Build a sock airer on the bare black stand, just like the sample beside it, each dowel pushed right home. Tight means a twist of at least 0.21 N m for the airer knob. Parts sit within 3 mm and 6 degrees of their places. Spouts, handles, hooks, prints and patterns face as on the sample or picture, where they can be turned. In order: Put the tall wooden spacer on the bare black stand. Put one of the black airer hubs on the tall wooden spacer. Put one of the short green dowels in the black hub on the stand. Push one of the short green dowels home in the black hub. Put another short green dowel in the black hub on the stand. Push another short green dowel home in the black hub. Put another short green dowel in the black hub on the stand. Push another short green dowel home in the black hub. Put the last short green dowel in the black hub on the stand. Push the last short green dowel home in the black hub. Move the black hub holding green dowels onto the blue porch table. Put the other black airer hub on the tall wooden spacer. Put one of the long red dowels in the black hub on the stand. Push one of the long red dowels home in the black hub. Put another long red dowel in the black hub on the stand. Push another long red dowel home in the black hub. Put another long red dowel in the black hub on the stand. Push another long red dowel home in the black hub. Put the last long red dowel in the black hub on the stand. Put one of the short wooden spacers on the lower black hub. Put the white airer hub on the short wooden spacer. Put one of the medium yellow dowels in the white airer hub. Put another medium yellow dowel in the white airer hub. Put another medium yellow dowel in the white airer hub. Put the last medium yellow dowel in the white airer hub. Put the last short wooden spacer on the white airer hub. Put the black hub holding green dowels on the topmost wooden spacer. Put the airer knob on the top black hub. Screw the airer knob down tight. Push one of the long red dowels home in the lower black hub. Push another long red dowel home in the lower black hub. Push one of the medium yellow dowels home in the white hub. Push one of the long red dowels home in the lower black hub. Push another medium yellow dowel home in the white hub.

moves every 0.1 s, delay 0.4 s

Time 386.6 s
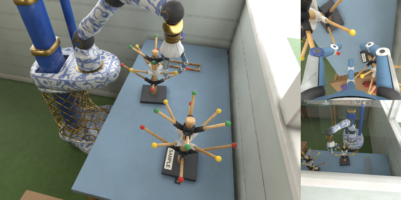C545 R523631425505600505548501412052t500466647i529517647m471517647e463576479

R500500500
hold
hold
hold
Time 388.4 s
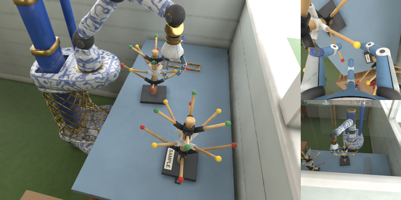C545 R523638431502600501544500410052t500466647i529518647m471517647e463573487

R500499500
R501496498
R502492497
R504482501
R505474508499500501500
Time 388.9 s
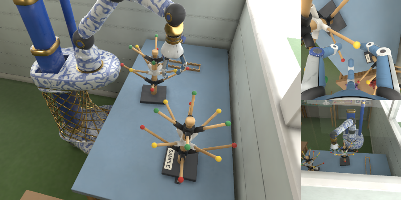C545 R523637431502600501544500410052t500466647i529517646m471517647e463573487

R510471522498500502500i500501500
R516473536496500504500
R520477548495500505500
R520482555494500506500
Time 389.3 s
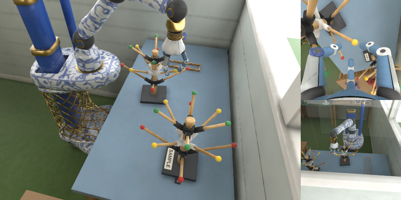C545 R524632431501600500544500410052t500466647i530516647m471517647e463574486

R516492559494500506500e509506532
R511502562494501507500
R504513560494501508500
R499521555495500508500
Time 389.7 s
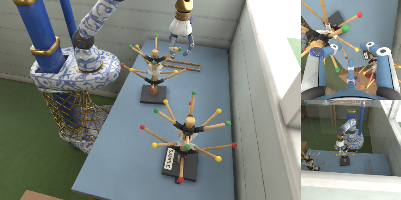C545 R531621448496600494544497410052t500466647i530517647m471517647e465574492

R496523544496499506500
R495522533497499505500
R496518521
R498512511500500502500
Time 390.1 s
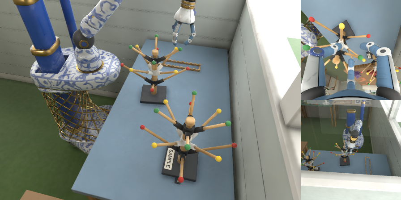C545 R534622470486598486543493410052t500466647i530517647m471517647e468576506

R499506505500500501500
hold
hold
hold
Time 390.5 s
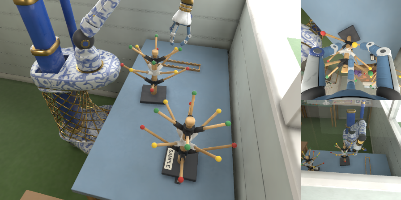C545 R532632486479596480545492411052t500466647i530517647m471517647e466577516

hold
hold
R499504499
R497509498
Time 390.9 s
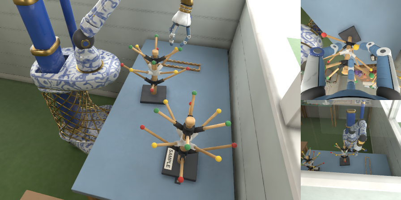C545 R532633487478596480545492411052t500466647i530517647m471517647e466577517

R496514497
R495516497
R494510498500500501500
R494501498
R495496498
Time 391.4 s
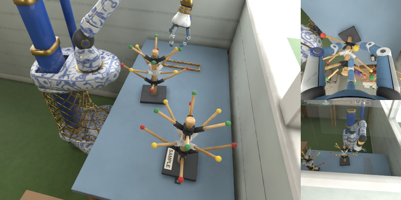C545 R532634486478596480545492411052t500466647i530517647m471517647e466577517

R496495499
R497495500
R497496500
hold
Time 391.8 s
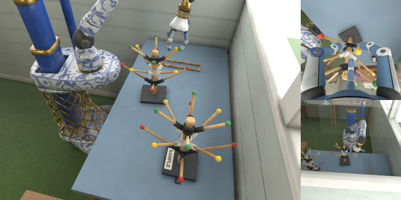C545 R529639485477595480545492411052t500466647i530517647m471517647e464575517

hold
hold
R503497501t500506500i495497500m505497500
R505494502t500511500i490494500m510494500
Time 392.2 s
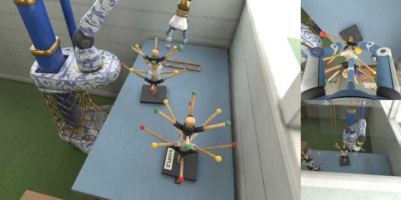C545 R528637485478595480545492411052t500466647i530517647m471517647e463574517

R506486503500501499500t500512500i490494500m510494500
R505478501500502497500t500505500i490494500m509494500
R499478491499504494500t500505500i495497500m505497500
R494482479498507489500t500501500i499500500m501499500
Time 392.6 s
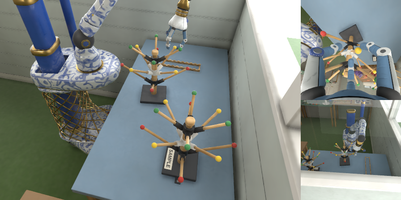C545 R528636485477595480545492411050t500468647i529517647m472517647e463574517

R489485468498511484500t500508497i493496496m508495496
R487485460499514481500t500502500i498499500m501499500
R487484454500515479500t500505498i493496497m507496497
R488485451500515477500t500508496i489493494m511494494e460479484
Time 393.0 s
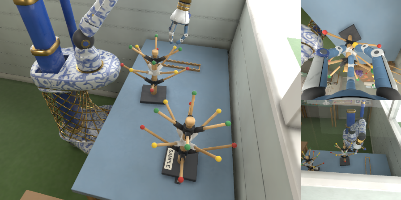C545 R530630485480596481543491410027t500478647i519511647m482510647e462573516

R488486450501515476500t500498501i502501501m497502501
R489488449503516476500
R489491450504516476500
R489494452505516476500t500498501
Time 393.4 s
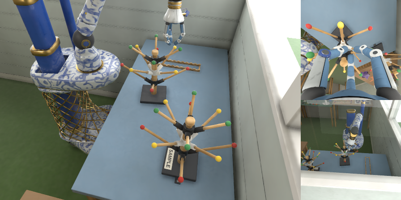C545 R525623468504598481519480404016t500483646i514508645m487508645e448563510

R488497455507515477500
R487501457508514477500
R484506461509514476500
R481510466510514476500
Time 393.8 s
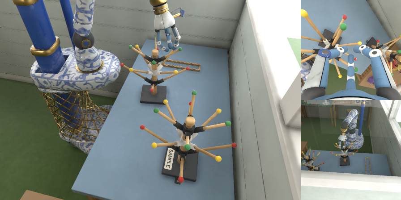C545 R522617446533592481489483402019t500482646i515508646m485509646e432557502

R480515471512513477500
R478521476513513477500
R476525481514512477500
R475528486515511477500
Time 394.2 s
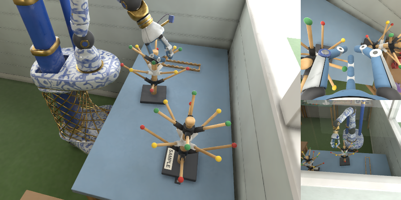C545 R517617430556581481468500405021t500481647i516509646m484509646e421555495

R477530490515509476500e546509490
R478532493515508476500e557516480
R480532496514507477500e557523468
R483531499513505479500e549529459
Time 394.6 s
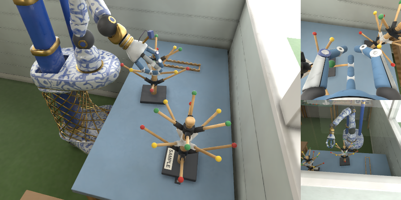C545 R509624418577561481455531416021t500481647i516509646m484509646e421555493

R488527501511504482500
R493522501509502486500
R498515502506501491500
R501510501504500495500
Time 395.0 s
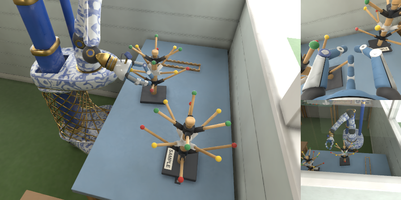C545 R498638414592533481463566435021t500481647i516509646m484509646e441561485

R502504501502500497500
R501501500
hold
hold
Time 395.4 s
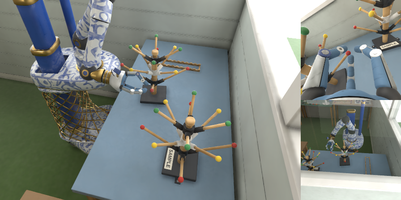C545 R494648414597515480476580446021t500481647i516509646m484509646e453572470

hold
R503504497
R506508494500499500500
R512512490
R516515488
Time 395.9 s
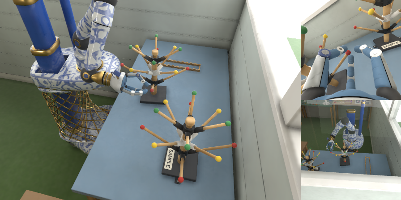C545 R495649414597513480478582447021t500481647i516509646m484509646e455574468

R514513493
R509509500
R505503506499500500500
R502501509498499500500
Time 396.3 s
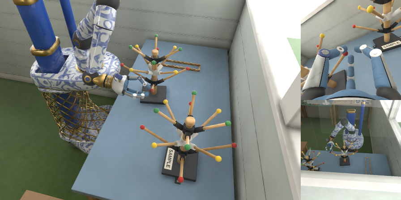C545 R497652412597513481479582447021t500481647i516509646m484509646e457577465

R501500509
R501502509
R502503509
R502503508500498501500
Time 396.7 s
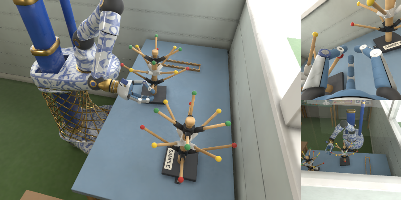C545 R502656411597513481479582447021t500481647i516509646m484509646e461580464

hold
hold
R503502507
R503500506
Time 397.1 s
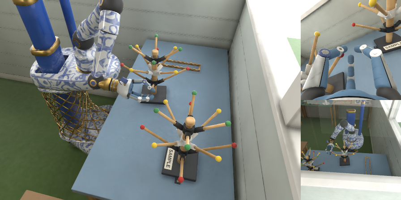C545 R502655412597512481479582446021t500481647i516509646m484509646e460580464

R502498503e503500504
R501497500
R497496498
R490494497
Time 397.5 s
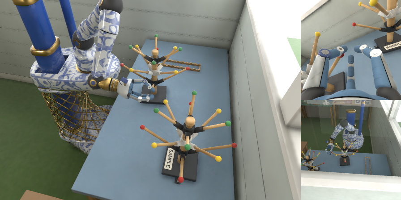C545 R502655412597513482479582447021t500481647i516509646m484509646e460579465

R479493498
R471492500500500502500
R470488500501499507500
R473485498503499512500
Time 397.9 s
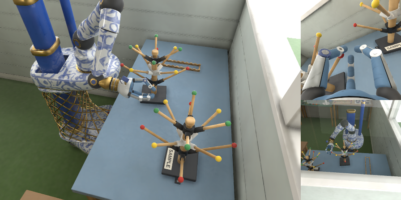C545 R502654412598513483479582446021t500482647i516509646m484509646e460579466

R474483499504499517500
R472480501505499521500e469469538
R470478505505499522500
R471479507504499523500
